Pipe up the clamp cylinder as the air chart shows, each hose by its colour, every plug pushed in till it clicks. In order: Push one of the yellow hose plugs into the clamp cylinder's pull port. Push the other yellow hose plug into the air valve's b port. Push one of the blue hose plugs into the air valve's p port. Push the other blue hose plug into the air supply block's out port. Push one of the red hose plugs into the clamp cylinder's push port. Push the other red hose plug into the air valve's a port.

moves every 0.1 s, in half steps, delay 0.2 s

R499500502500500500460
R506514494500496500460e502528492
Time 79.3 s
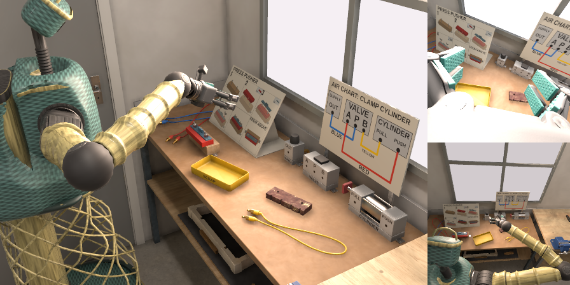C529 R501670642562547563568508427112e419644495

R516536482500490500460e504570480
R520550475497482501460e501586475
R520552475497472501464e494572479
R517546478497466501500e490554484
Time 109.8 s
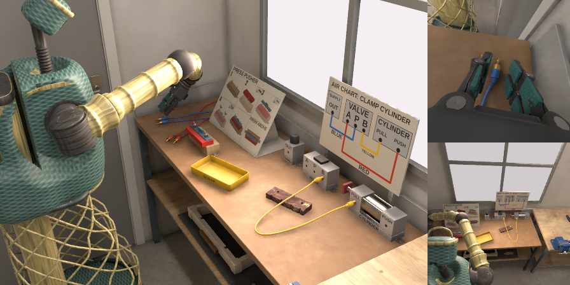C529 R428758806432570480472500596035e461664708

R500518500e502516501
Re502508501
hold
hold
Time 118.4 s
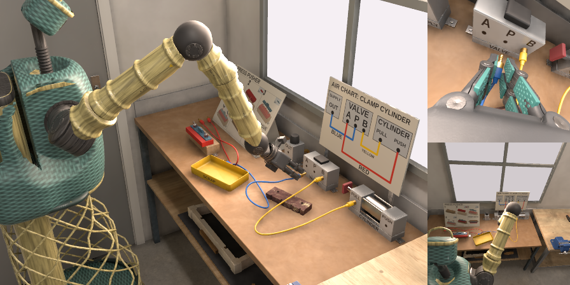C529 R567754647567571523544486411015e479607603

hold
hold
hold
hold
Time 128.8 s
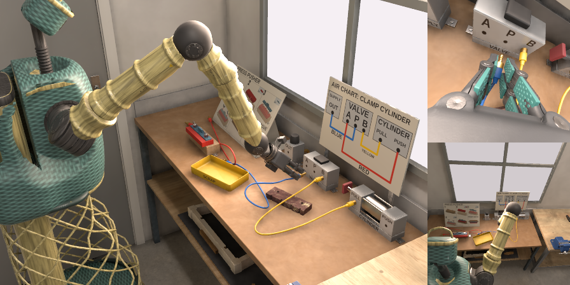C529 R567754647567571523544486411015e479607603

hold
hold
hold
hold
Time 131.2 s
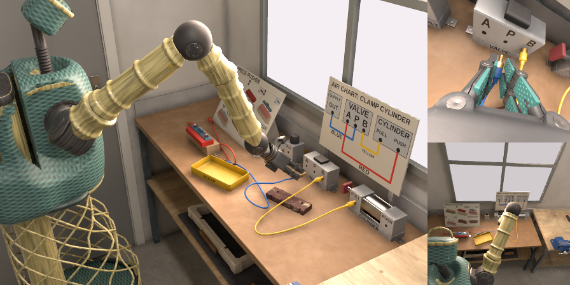C529 R567754647567571523544486411015e479607603

hold
hold
hold
hold
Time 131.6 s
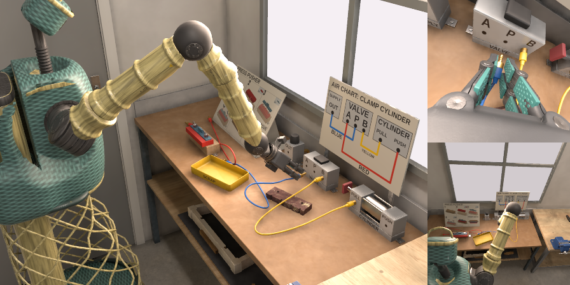C529 R567754647567571523544486411015e479607603

hold
hold
hold
hold
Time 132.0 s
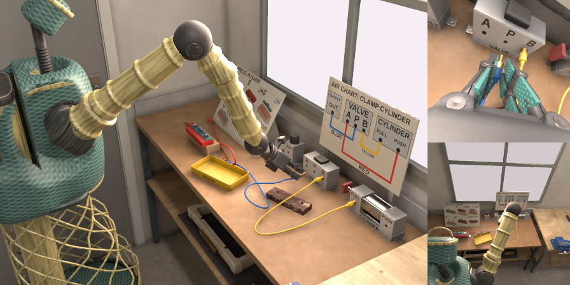C529 R567754647567571523544486411015e479607603

hold
hold
hold
hold
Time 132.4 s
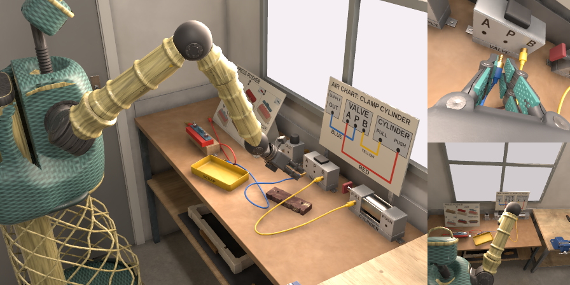C529 R567754647567571523544486411015e479607603

hold
hold
hold
hold
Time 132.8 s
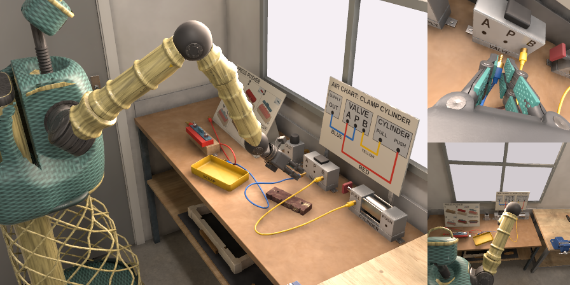C529 R567754647567571523544486411015e479607603

hold
hold
hold
hold
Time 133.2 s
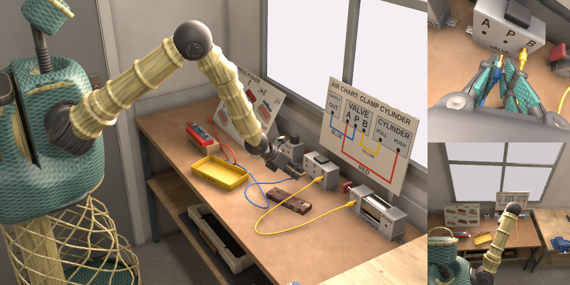C529 R567754647567571523544486411015e479607603

hold
hold
hold
hold
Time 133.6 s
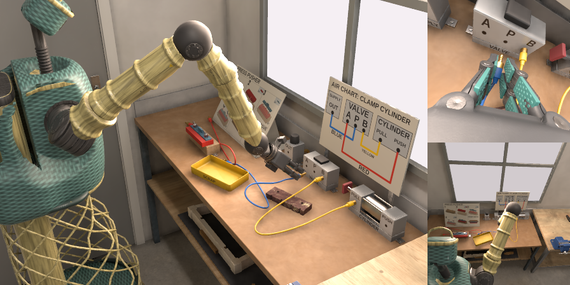C529 R567754647567571523544486411015e479607603

hold
hold
hold
hold
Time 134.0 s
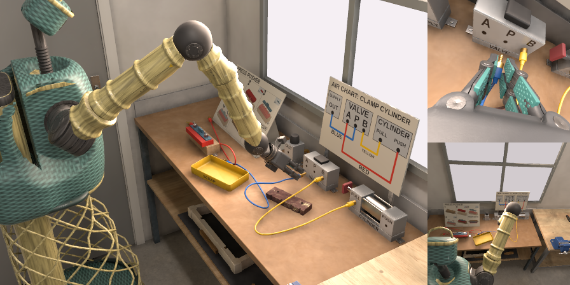C529 R567754647567571523544486411015e479607603

hold
hold
hold
hold
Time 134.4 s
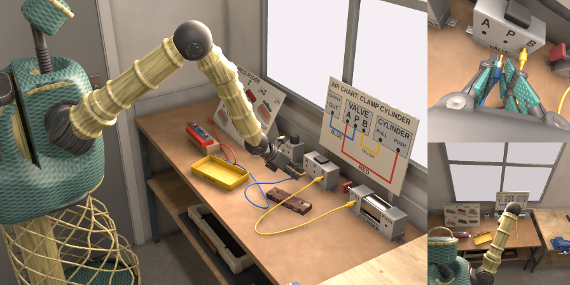C529 R567754647567571523544486411015e479607603

hold
hold
hold
hold
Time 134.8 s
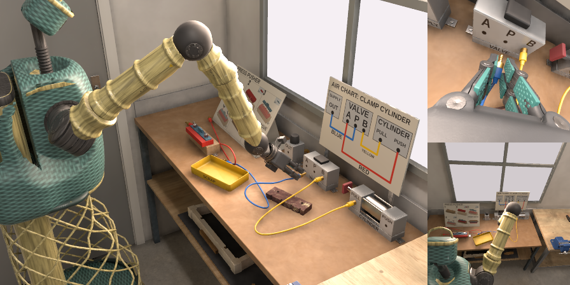C529 R567754647567571523544486411015e479607603

hold
hold
hold
hold
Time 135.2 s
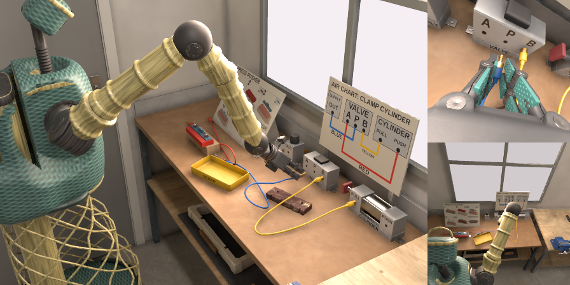C529 R567754647567571523544486411015e479607603

hold
hold
hold
hold
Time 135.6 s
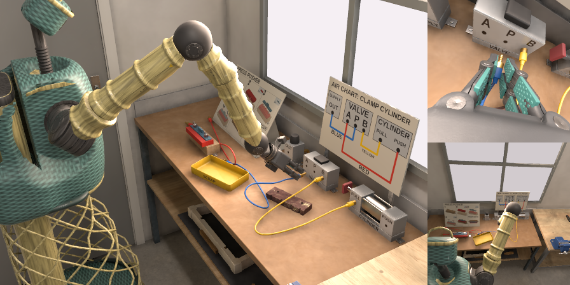C529 R567754647567571523544486411015e479607603

hold
hold
hold
hold
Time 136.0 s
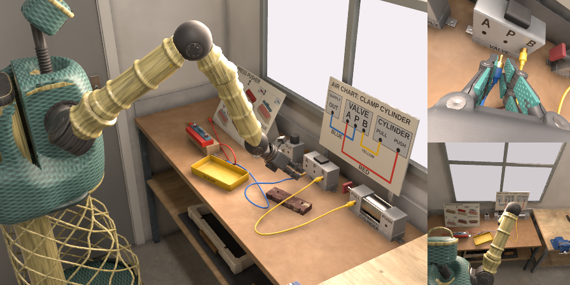C529 R567754647567571523544486411015e479607603

hold
hold
hold
hold
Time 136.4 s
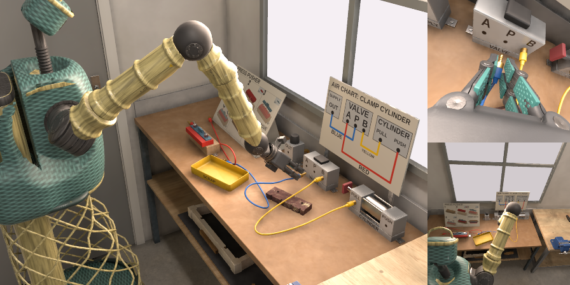C529 R567754647567571523544486411015e479607603

hold
hold
hold
hold
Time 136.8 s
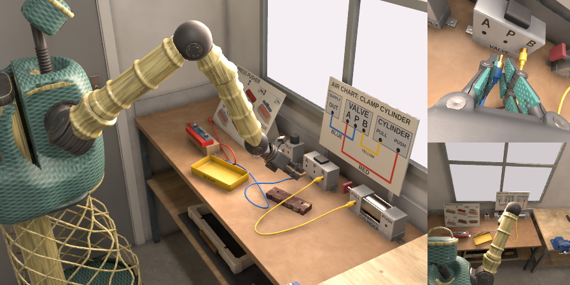C529 R567754647567571523544486411015e479607603

hold
hold
hold
R519500508497500501500
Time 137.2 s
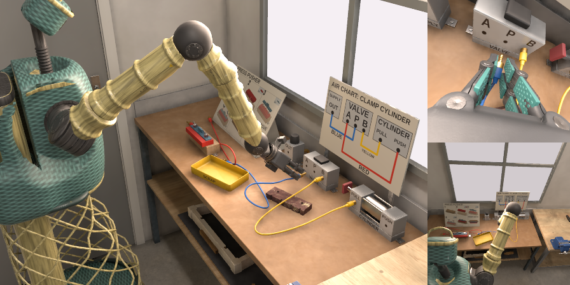C529 R567754647567571523544486411015e479607603

R533500514496500505500
R531502514496500505500
R520500508497500503500
R515498507e506508502
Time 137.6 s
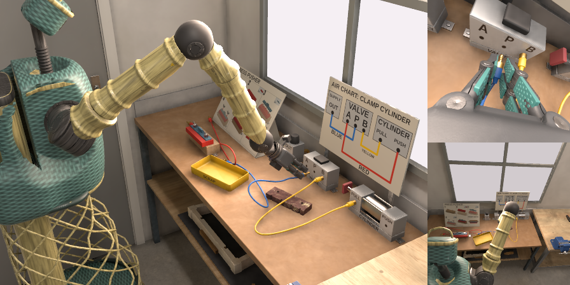C529 R572754649565573521545486412015e480608607

R517498507499500502500
R517500507
R514500509
R510498507501498496500
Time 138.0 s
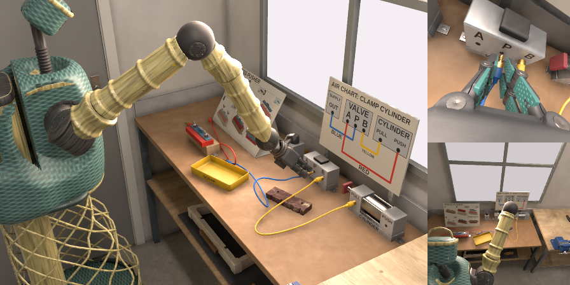C529 R576754650564574520545486412015e481609609

R505498504502498492500
R503500503503498490500
R505500504503498490500
R505498504503498490500
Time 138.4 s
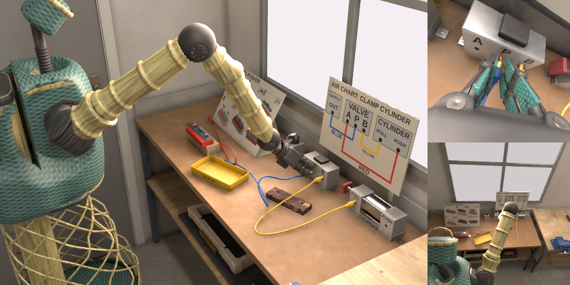C529 R577754651566572522545485412015e482611609

R505498504505498489500
R503498503505498489500
R503498503503498490500
R503496503503498490500
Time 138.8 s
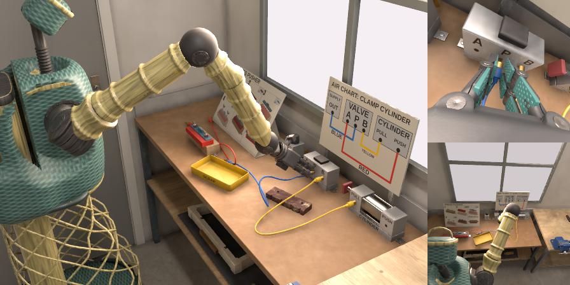C529 R578755651570568524545484412015e483613604

R503496503503498490500
R501498503505498489500
R501498503505498489500
R503498503503498490500
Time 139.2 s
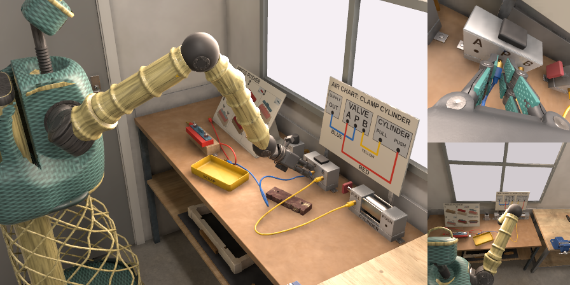C529 R578755651573563525545483412015e484615600

R505496504503498490500
R506496506503498490500
R509498505503498490500
R514498509
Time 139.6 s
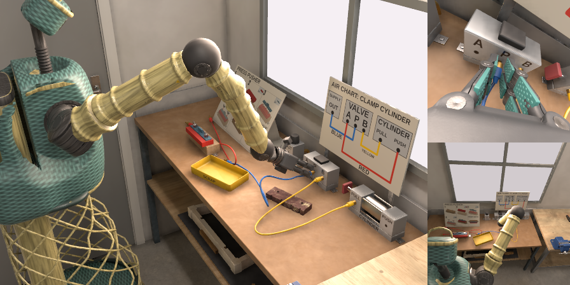C529 R578754651576559527545482412015e485618595

R522496511
R527494515
R529494515
hold
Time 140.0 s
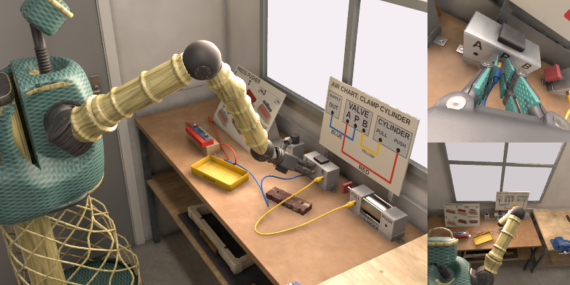C529 R579754652577557528545482412015e486619594

R525494514
hold
R525494514504498493500
hold
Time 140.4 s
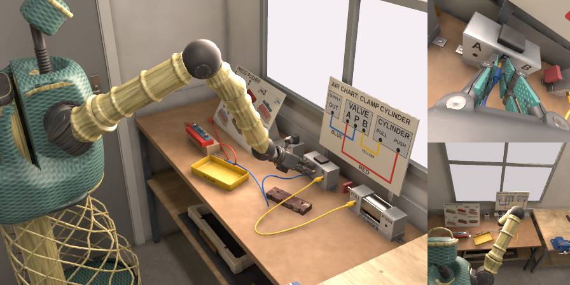C529 R579754652576558527545482412015e486619595

hold
hold
hold
hold
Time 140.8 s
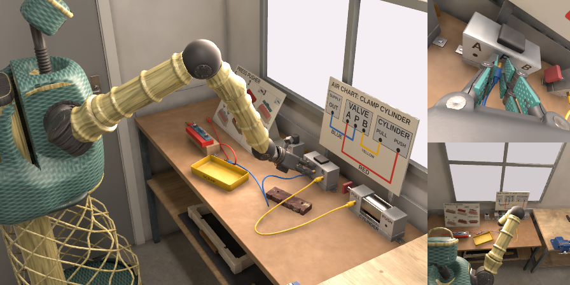C529 R579754652576559528545483412015e486619595

R525494514
hold
hold
hold
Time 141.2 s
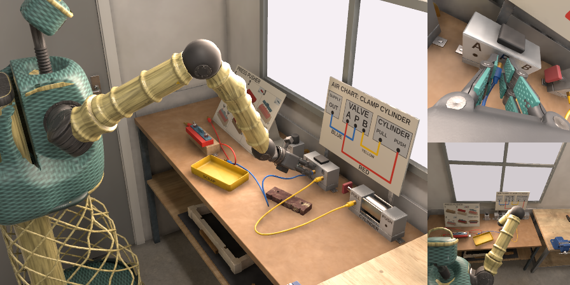C529 R579754652576559528545483412015e486619595

hold
hold
hold
hold
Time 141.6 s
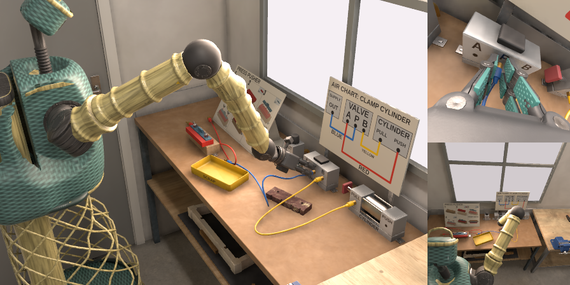C529 R579754652576559528545483412015e486619595

hold
hold
hold
R518496510502498492500e506510500
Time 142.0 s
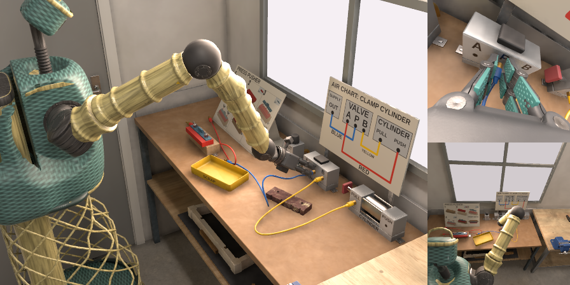C529 R579754652576559528545483412015e486619595

R510498507502498494500e503506499
R503500503501500496500e502506492
R497500501
R497500501
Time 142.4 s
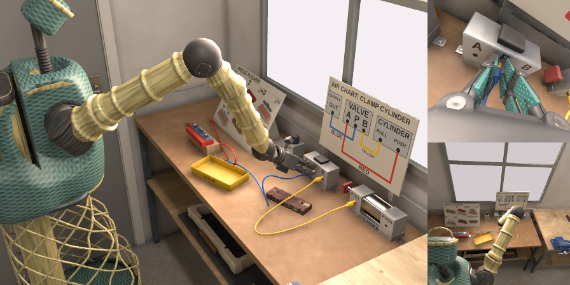C529 R579754652577558527545482412015e486618596

hold
hold
hold
R497500501
